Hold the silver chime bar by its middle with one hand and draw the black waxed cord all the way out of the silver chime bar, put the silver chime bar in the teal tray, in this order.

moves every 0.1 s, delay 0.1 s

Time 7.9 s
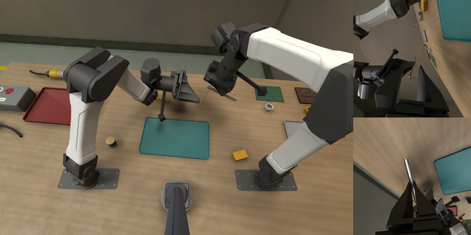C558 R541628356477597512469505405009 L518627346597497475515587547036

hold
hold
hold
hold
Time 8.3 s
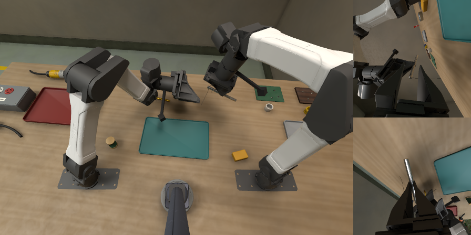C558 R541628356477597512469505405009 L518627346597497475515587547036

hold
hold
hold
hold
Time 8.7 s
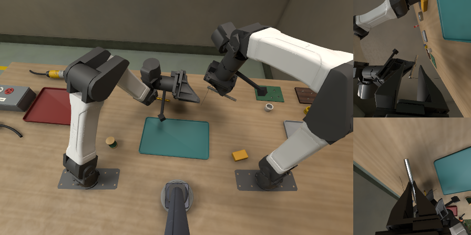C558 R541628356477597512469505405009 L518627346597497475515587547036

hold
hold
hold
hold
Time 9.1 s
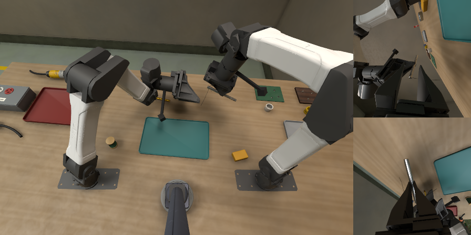C558 R541628356477597512469505405009 L518627346597497475515587547036

hold
L511505503
L517508503499499501500
L522509502
L524509500
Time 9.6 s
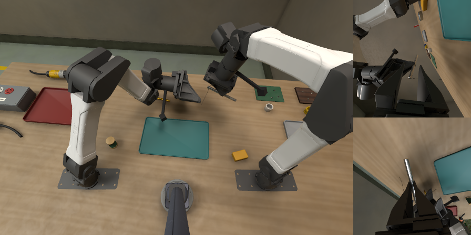C558 R541628356477597512469505405009 L519627347597497475515587547036

L521508500
L516508501
L511507502
hold
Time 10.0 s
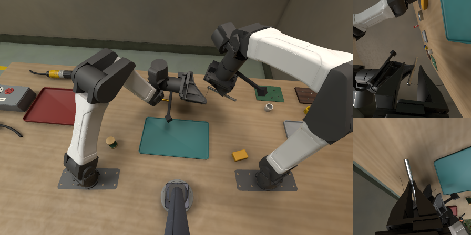C558 R541628356477597512469505405009 L524627346597497474515587547036

hold
L505507502500499501464
hold
hold
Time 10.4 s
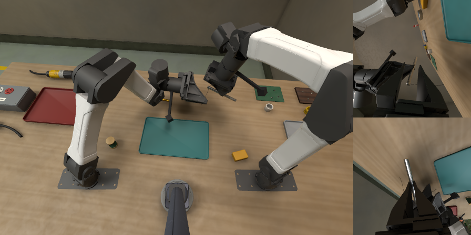C558 R541628356477597512469505405009 L525627346597497475515587547023

L505506502499500501500
hold
hold
hold
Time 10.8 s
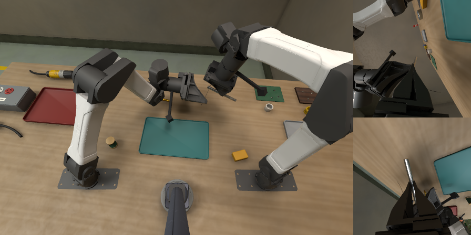C558 R541628356477597512469505405009 L525628346597497475515587547000

hold
hold
hold
hold
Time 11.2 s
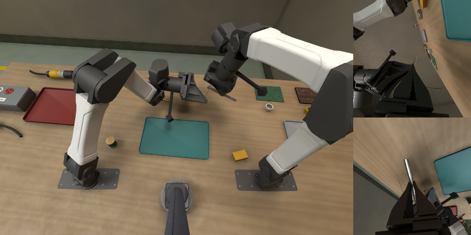C558 R541628356477597512469505405009 L525627346597497475515587547000

hold
hold
hold
hold
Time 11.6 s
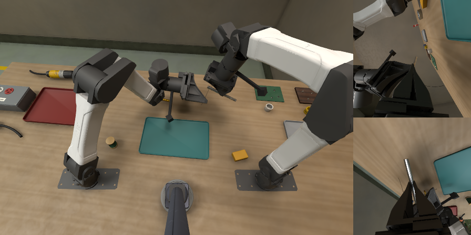C558 R541628356477597512469505405009 L525627346597497475515587547000

hold
hold
hold
hold
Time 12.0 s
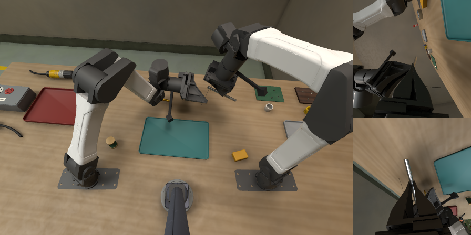C558 R541628356477597512469505405009 L525627346597497475515587547000

hold
hold
hold
hold
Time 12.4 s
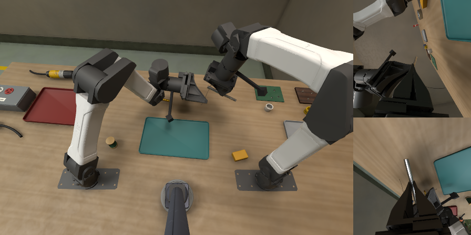C558 R541628356477597512469505405009 L525627346597497475515587547000

hold
hold
L500503492500499505500
R499498500 L496501482502498509500
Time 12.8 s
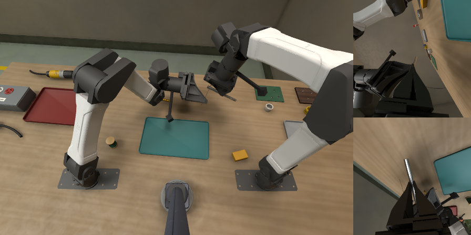C558 R541628356477597512469505405009 L525627346597497475515587547000

L490500468504497515500
L484496454507497519500
L478497447509497522500
L472506443509496525500
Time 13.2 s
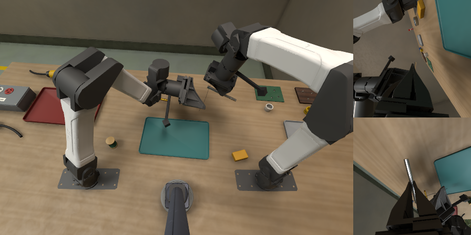C558 R541628357477597512469505405009 L522625338597508477505586550000

L465519441506495529500
L459527441505495531500
L454530442505494532500
R498498498 L450530443505494532500
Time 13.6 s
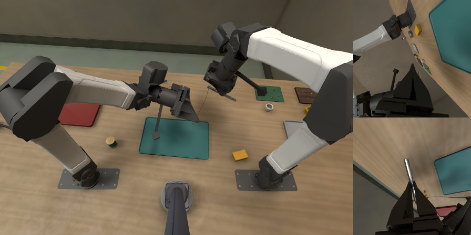C558 R541628357477597512469505405009 L515623321594528481488581557000

R492500492500500499500 L448529445505494532500
R484503484499498496500 L447529447505493533500
R470507474498497493500 L445530449504492533500
R457511464496496491500 L442530451505491533500
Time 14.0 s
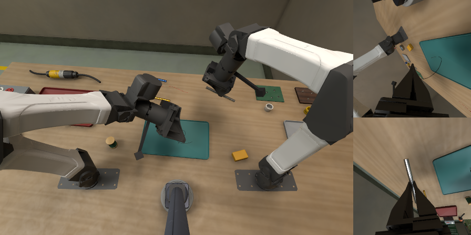C558 R539628355478597512471505404009 L504626304586549486469572562000

R449513459495497490500 L439532454505490534500
R447515459495498489500 L437532456505489534500
R448514460495499488500 L436534459506488534500
R448512463497500489500 L435535461507488534500
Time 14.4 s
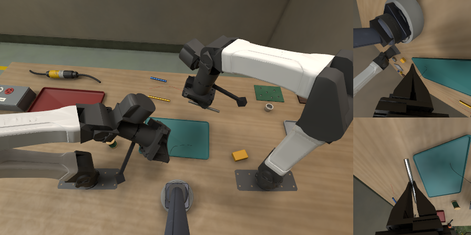C558 R523632342485599506481503402009 L491629287573568491453559565000

R448513464498500490500 L435537465508487533500
R451518464498500490500 L436537469510486533500
R457523466498500490500 L438540473512485532500
R464525471498500490500 L440541477514485531500
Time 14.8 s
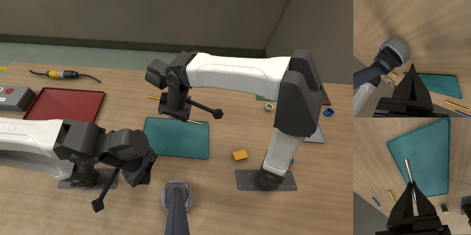C558 R506636331493600502487501401009 L476636272553585495439541568000

R473527479499500492500 L447542483515485530500
R481527488500500494500 L456540488514484527500
R489521496 L469534494512485521500
R492513502502501499500 L481527498508487514500
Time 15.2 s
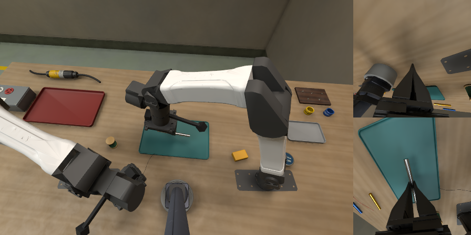C558 R498644323500600499489499401009 L462647263526596507428514568000

L491518501
L495511502
L498506502502496501500
hold
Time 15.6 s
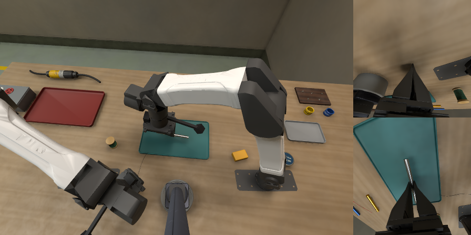C558 R497645324500600500489500401009 L459652262516598514422505562000

R498504503 L499504500
R501513503501501499500 L497502495
R504523503 L496501489502500500500
R505528502 L495499483
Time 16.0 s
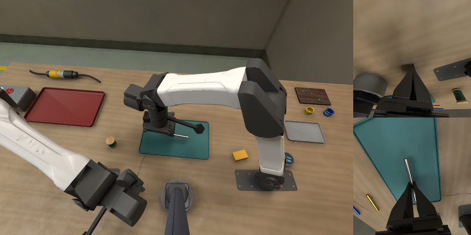C558 R497646324500600500489500401009 L459652261516598514421504562000

R506529501 L494498479500499500500
R502523503 L494498479
R499517504501500499510 L496498482497497501517
R498512505501500499508
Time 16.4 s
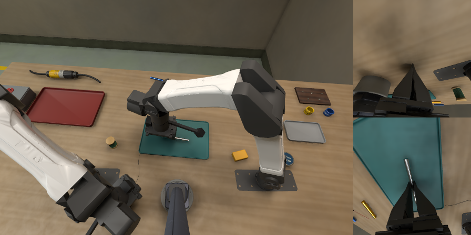C558 R498652323501600500489500401013 L457652258518597518423502563000

hold
R502508503 L504498484
R502505503 L504494485
R501491503501500499500 L503475485493499498500
